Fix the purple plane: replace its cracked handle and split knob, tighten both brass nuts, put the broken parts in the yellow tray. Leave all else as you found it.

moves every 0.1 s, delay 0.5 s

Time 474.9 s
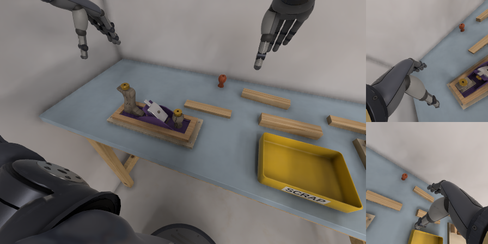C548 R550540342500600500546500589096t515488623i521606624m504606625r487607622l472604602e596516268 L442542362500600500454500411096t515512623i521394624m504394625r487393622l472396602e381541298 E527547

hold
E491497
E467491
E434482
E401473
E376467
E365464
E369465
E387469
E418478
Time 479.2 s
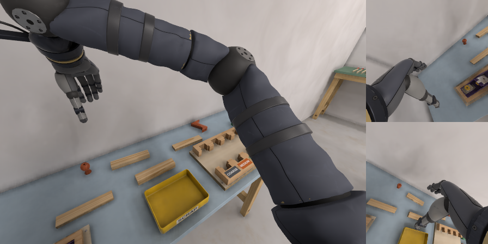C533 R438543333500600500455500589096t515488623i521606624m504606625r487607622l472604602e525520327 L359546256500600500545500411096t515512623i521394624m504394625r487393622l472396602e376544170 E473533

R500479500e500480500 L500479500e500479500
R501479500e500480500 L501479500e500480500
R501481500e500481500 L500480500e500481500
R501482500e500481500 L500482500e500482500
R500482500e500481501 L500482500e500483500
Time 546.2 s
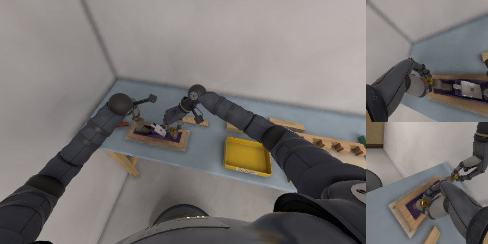C555 R490648343501600500405501469017t515531624i524563625m506563625r490541557l479541552e576604305 L447635353501600500543500410017t514470625i524438626m506438625r490459557l479460552e405610270 E491555

R500500499500550500500t500497500i500504500m500504500 L500500499500550500500t501503500i500496500m500496500
R500500500500555500500t500495500i500505500m500506500r500500502l501500502 L500500498500555500500t501506500i500492500m500493500r500500502l500500502
R500499500500555500500r500500504l501499504e528518473 L499500499500555500500t501504500m500495500r500500504l500500503
R500500499501554501500m501503500 L499500499499554500500t501502500i500496500r500501504l500500503
R499500500501552501500l500500503 L500500500499552499500r500500502l500500503
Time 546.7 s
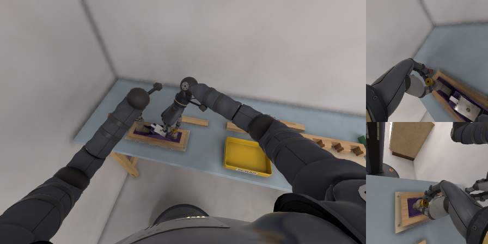C555 R490648343501600500421500439021t515528625i524565625m505564625r490541558l478541552e565599312 L448635353500600500571500430021t513473625i524437626m506436625r490460558l478459552e419613275 E491555

R499499500500551500500r500500502l500500503 L500500500500551499500r500500502
R499499500500550500500r500500502l500500502e479527475 L499500500500550499500r500500502e483474509
R500500500501549500500r500500502l500500502 L499500500500549499500r500500502l501500502
R500501500501549499500t500505500i500496500m500495500r500500503l501499502 L499499501500549499500t500494500i500506500m500504500r500500503l501501503
R500500500500551499500t500506500 L500500501500552499500t500493500i500507500m500505500
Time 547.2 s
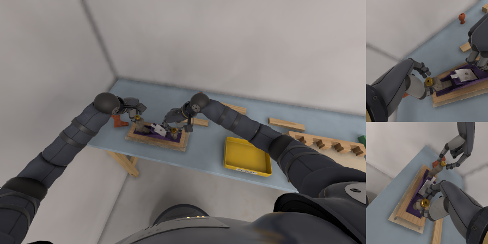C555 R490648343500600500406501534032t515524625i524570625m506571625r490541562l479540556e581608299 L448635353499600500480499402033t515478625i524429626m506429625r490460562l478460555e397605267 E491555

R500500500500550499500i500496500m500495500 L500499501500550499500i500507499m500505500
R500500500500533499500t500505500i500496500m500494500 L501499501500532499500t500494499i500507499m500505500
Rt501500500i500496500m500495500 L501499500500512500500t500500499i500506500m500505500
Ri500495500m500494500 Li499500500m500505500
Ri500495500m500499499 Lm500503500
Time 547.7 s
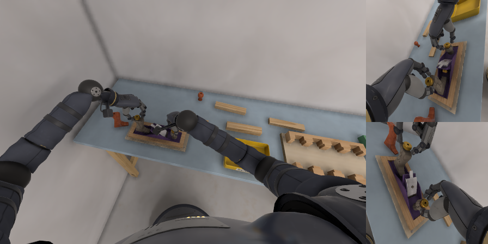C555 R490648343499600500470500595028t515526625i524568625m506568626r490540565l479539560e571621287 L447635353499600500410499457028t515475625i524432626m506431625r490460565l479460559e391594273 E491555

R499501499500496500500t500506499i499499500m500498499 L500500500500496500500t500493499i499503499m500501499l500500499
R499501499500477500500t500511497i499498499m500496498r500500498l500501498e524495507 L499501500500477500500t501487497i499507498m500503498r500500498l500500497
R500501499500457500500t501516496i499496498m499494498r500500497l500500497 L499501499500457501500t501490498i500505499m500501499r500500497l501500497
R501500499500449500500i499494498l501500497 L501500499500449500500t501491498i499506499m500503499e487519468
R500500500500448500500m500493497r500500497l501500497 L501500500500448500500t503490498i499507498m500505498r500500497l501499498e502530470
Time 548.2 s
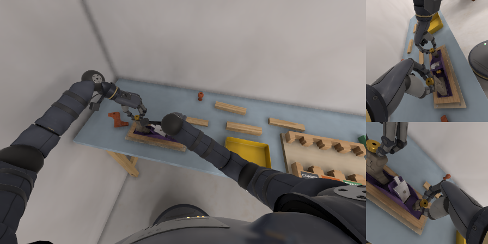C555 R490648343500600500508500600020t515527625i524563626m507562626r490540566l479539560e557625282 L448635353500600500400500494020t515473624i524437626m506438626r490460566l479461560e397591281 E491555

R500500500499448500500r500500497 L500500500500448500500t504488497i499507498r500500497l500500498
R500500500499448501500t499513496l500500497 L500500500501448500500t505486497i499508498m500506498l500500498e512524486
R500500500499447501500r500500497 L501500500501448500500r500500497l500500498
R500500499499447501500 L501500500500447500500l500499498
R500500500499447501500r500501497l500501498 L501500500500447500500i498508497r500499497l500499498
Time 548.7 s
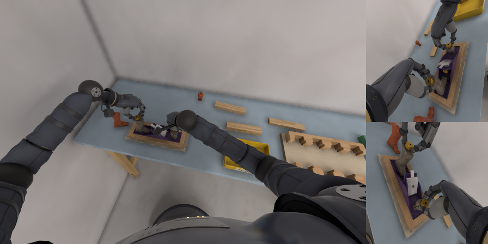C555 R490648343501600500449500586017t516530624i524563625m506562626r490540563l479539557e571621287 L447635353500600500422500438018t513471624i524438626m506437625r490460563l479461557e392596272 E491555

R501500500500447501500 L501500500500446501500
R500499500500446500500 L501500500500445501500l500499498
R500500500500446500500t500511497m499493498l500501499 L501500500499445501500t504488497i498507498m499504498r500499499e547504524
R500499500499460501500t500505499i500498499m500497499 L501500500499460501500t502494499i499503499m500502499l500500499
R500499500500481501500t500499500i500501500m500501500l500500501 L501500500500481501500t500501500i501500500m500499500r500500501l500501501
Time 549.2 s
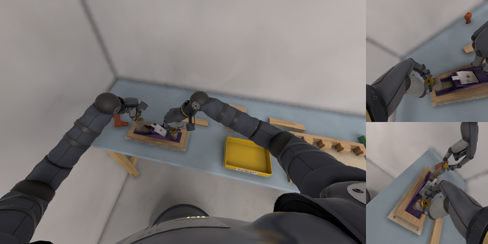C555 R490648343501600500400501507018t515530624i524563625m507562625r490540559l479539554e581606301 L447635353501600500507500400017t514471625i524439626m507438625r490461559l479460553e400609266 E491555

R500500499501510500500t500498500i500502500m501502500l500499501 L501500500500510501500t500502500i501498500m501498500e489498498
R501500499500537499500t500497500i500503500m500503500r500500501 L501500500500537501500t501503500i500497500m500497500
R501500500500552500500t500497500i500504500m500504500 L501500499499551500500t501503500i500496500m500496500
R500499500500555500500t500496500i500505500m500507500r500500502l500500502 L500500499499555500500t500506500i500492500m500493500r500500502l500500502
R499499499500554501500i500504500r500499504e524524470 L500499500500555500500t500503500i500494500r500500504l501502503e455482483
